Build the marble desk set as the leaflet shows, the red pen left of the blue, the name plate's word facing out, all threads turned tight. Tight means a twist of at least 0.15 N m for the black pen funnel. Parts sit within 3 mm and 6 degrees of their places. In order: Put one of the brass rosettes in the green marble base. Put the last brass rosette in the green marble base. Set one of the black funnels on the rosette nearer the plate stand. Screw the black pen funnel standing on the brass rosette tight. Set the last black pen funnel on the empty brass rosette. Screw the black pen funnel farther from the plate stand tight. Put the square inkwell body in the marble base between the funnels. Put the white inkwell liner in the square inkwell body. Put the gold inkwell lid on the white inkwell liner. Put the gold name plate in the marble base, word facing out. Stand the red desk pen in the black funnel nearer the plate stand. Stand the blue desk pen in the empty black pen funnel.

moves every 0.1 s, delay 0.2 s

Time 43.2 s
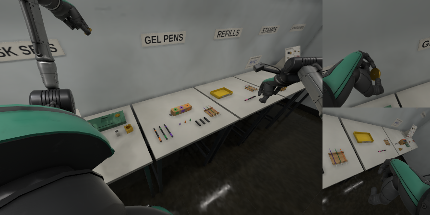C539 R621578360501600500550500587026t516519607i516576608m506543575r490540566l478539560e580543261 L416510396530585544550525417018t517477607i517431608m506456564r490458558l478459552e413552319 E535538

L449529498493476498500
L453535495492475499500
L461541490490475499500
L469546486488475499500
L479551482487476499500
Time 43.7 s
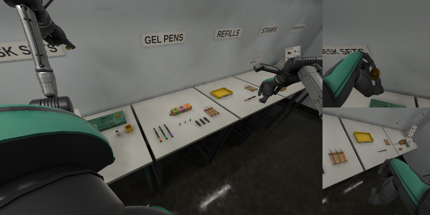C539 R621577360501600500550500587026t516519607i516576608m506543575r490540566l478539560e580543261 L388526394514589544583513446018t517477607i517431608m506456564r490458558l478459552e412557315 E535538

L488554480486478499500
L495555478486480499500
L500554476486481499500
L502554476486482499500e530531500
L503554476486483499500e545532506
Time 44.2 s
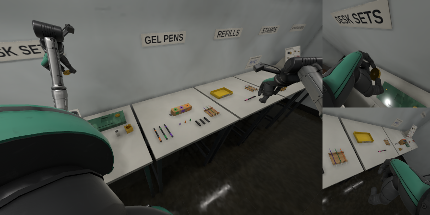C539 R621578360501600500550500587026t516519607i516576608m506543575r490540566l478539560e580543261 L379554383502596526599502483018t517477607i517431608m506456564r490458558l478459552e414570311 E535538

L505551478486484499500e542526503
L504545481487486500500e533518500
L503535486490489500500e526512501
L502523490493493499500e520507502
L502511495e511503502
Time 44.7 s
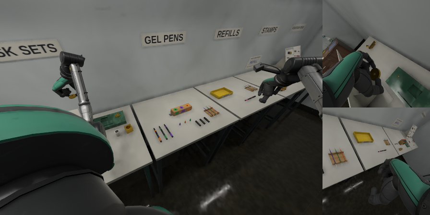C539 R621578360501600500550500587026t516519607i516576608m506543575r490540566l478539560e580543261 L379581370500600505599500513018t517477607i517431608m506456564r490458558l478459552e431585311 E535538

L502503499
L501500500499500501500
hold
hold
hold
